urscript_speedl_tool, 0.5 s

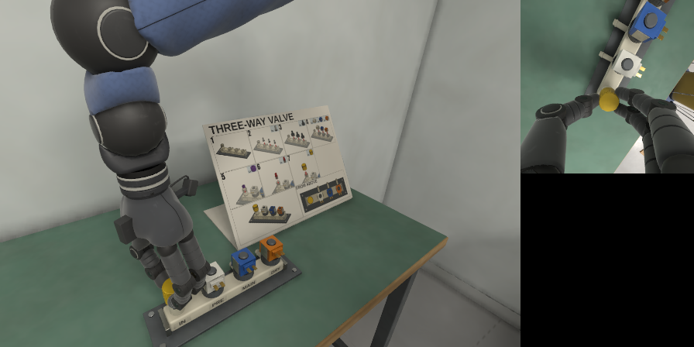R -134 350 296, 5 100 0, 85 -5 -53, 22, tips 0 -22 176, 15 22 178, -15 22 177. Base. Camera 439, 1 45 89, 100 -2 0

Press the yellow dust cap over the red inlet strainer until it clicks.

speedl(in_tool([-0.001, -0.001, 0.015, 0.00, 0.00, 0.00]), a=5)
rq_move(243)
set_thumb([0.000, 0.000, 0.000])
set_index([0.000, 0.000, 0.000])
set_middle([0.000, 0.000, 0.000])
set_base([0.000, 0.000, 0.000])
